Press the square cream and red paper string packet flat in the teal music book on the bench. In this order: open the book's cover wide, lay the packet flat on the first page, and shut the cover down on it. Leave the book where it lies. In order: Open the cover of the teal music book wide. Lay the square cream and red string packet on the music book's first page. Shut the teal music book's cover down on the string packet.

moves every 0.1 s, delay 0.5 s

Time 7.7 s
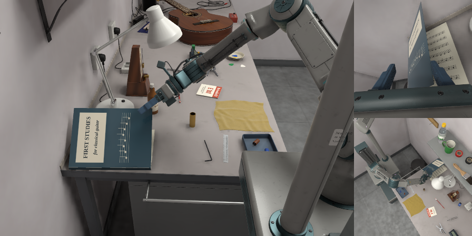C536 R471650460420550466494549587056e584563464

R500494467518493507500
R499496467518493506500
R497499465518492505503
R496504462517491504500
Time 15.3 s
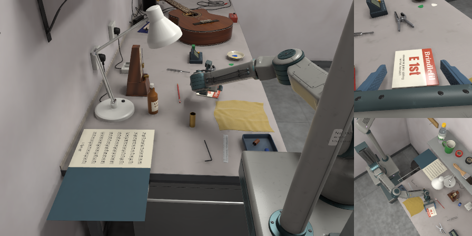C536 R538683559525556579595500470110e593611472

R501507503
R500504501
hold
hold
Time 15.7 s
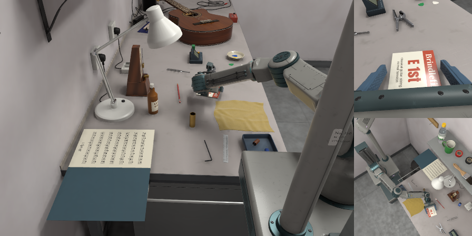C536 R540687564525556579595500470110e590613472

R501500500500501500490
hold
hold
R500500500
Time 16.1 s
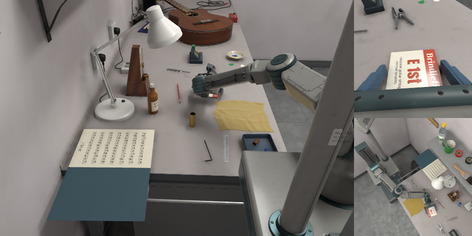C536 R541690565525556579595500470110e589615472

R500497500
R499491499
R499480496
R497470490
R497471490e512480502
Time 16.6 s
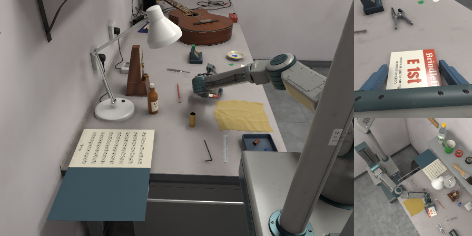C536 R541690565525556579595500469103e588615471

R498484494e507492501
R500497499500500500500e503499500
R500501500e500499500
hold
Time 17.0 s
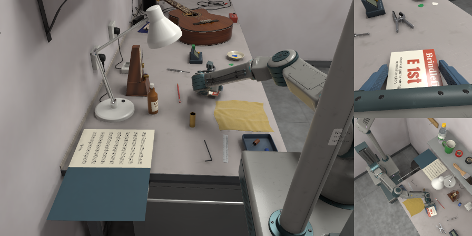C536 R540683563525556579595500469103e591609472

hold
R492490484500492500500
R483480468500484500500
R479475459500479500500e530470501
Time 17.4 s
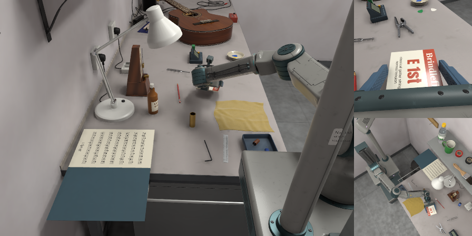C536 R540679561525556579595500469103e593607473

R477479460500479500500e527477499
R475484460500479500500e521479498
R474485460500479500500e517479497
R473487460499479500500e514482497
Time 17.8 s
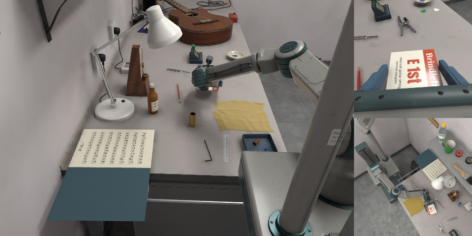C536 R536675555517555582598500480103e597601473

R473490460499479499500e512486497
R472491459500479499500e510487497
R472493459500479500500e507491498
R471495460500479500500e504492498
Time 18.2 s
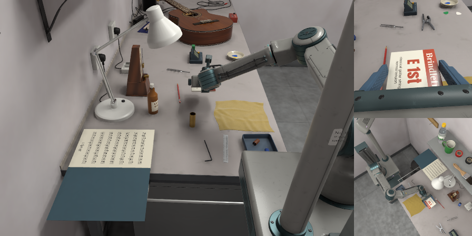C536 R528668541495555583600501505103e605594473

R470497460500479500500e501495499
R470499459500479500500e499496499
R470500460500480500500e496497500
R470503460500480500500e495501501
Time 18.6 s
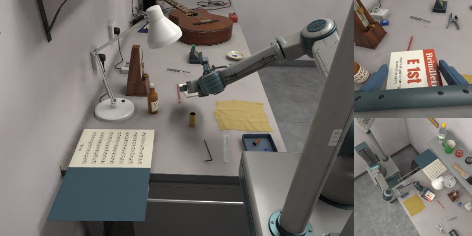C536 R517663524472556578594500534103e610587472

R468503460499479500500e492502501
R468504460499479500500e490504501
R467505462500479500500e489507502
R465506463500479500500e487512503
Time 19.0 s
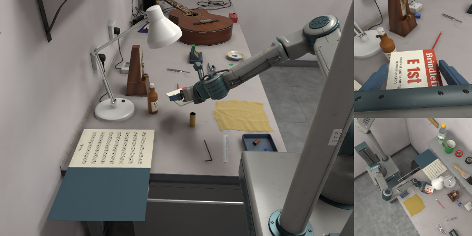C536 R505662507450556567580500560103e611584471

R464508465500479500500e488518504
R463510466500480500500e487526504
R461512468500480500500e483530503
R458515471499479500500e475530501
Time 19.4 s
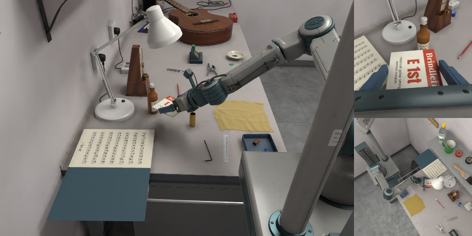C536 R492664491433556549559500581103e608585471

R455518475499479500500e468526500
R451522482500481501500
R452523488500483501500e451511495
R469518494500489500500e466507495
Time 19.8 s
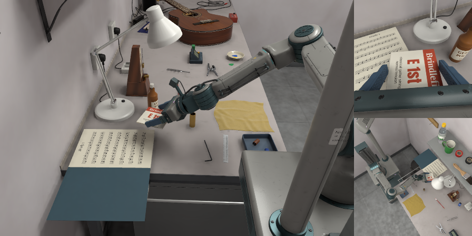C536 R477667476422556528534500594103e602592473

R488505499
hold
hold
hold
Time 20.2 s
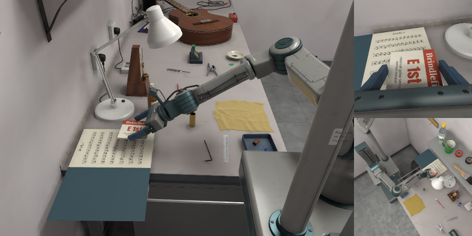C536 R458675467417556505506500600103e589602472

hold
R491511500499501500500
R482521500
R482522499499501500500
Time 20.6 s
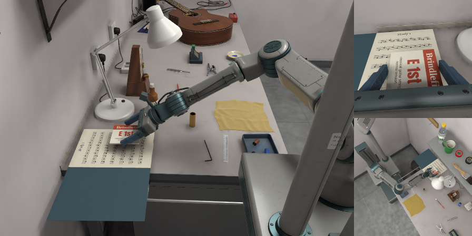C536 R453678466417556499499500600103e580604471

R490514500
R497507501
R499504500500500500514
R499502499500500500500
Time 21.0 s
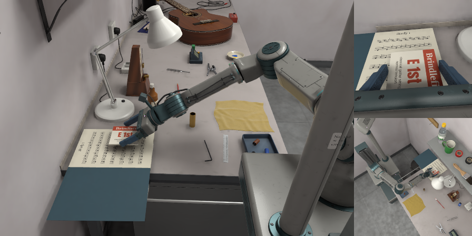C536 R451681466417556499500501600103e579605471

R500502500
hold
hold
hold
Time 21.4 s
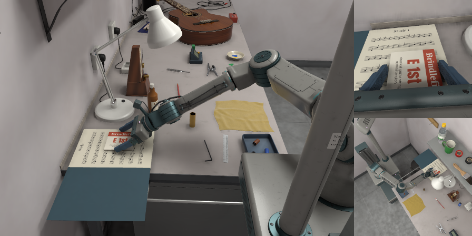C536 R447686466417556500500501600103e573611469

R513485497501499500500
R525470492503498500500
R530467481506493500500
R526479466509488500500e526488505
R520489458511486501500
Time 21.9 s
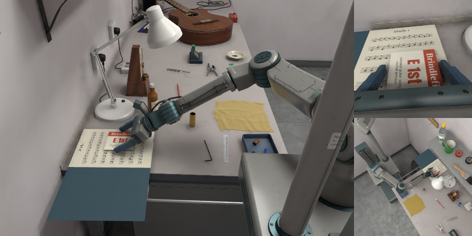C536 R447686466417555500500501600110e573612469

R519494456511485502500
R518496456511485502500e514503502
R517496456511485501500e509499501
R517496456510484501500e505496502
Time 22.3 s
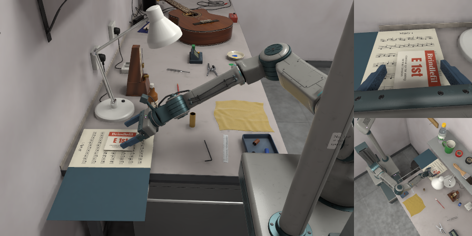C536 R455677462416555499496497600110e582605471

R518494456511484501500e502492500
R519498456511485501500
R517496457511485501500
R517497457511485501500
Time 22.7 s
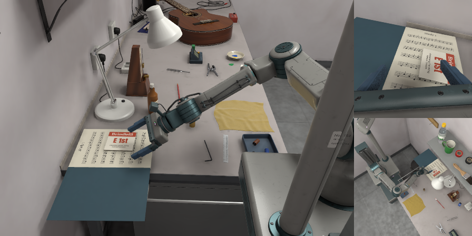C536 R463674445416554490477481595110e590606473

R515500457511485501500
R511506459511485501500
R506513460511485500500
R497524464512486499500
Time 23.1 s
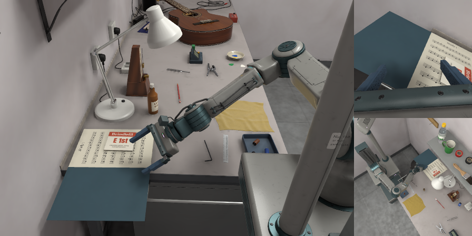C536 R470672427418555481458466584110e592604473

R491531469512488499500
R492523482507493500500
R497509493
hold
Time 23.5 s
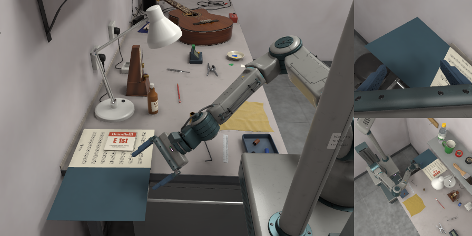C536 R476672410422557473442453567110e587601472

hold
R489508496e492513497
R478516492499500500500e482522493
R472521489e476525490
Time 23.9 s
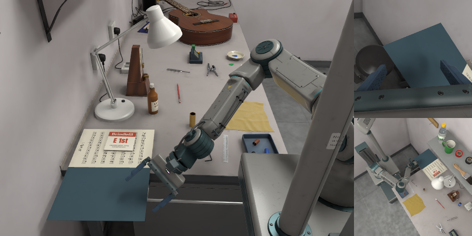C536 R474682397427561469433444549110e573604469

R475518490e476519489
R485497491e484500494
R495474494499501500500e493479499
R501456500496504500500e507473505
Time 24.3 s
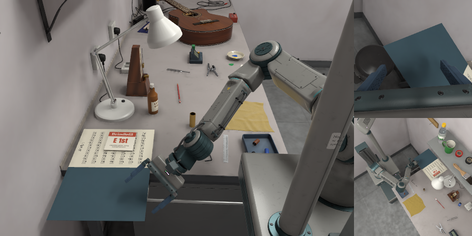C536 R473683397427561469433444549110e572605469

R504450506491508501480e518477508
R506451512487511501500e527483511
R507453516485512501466e532490511
R507456522484513501500
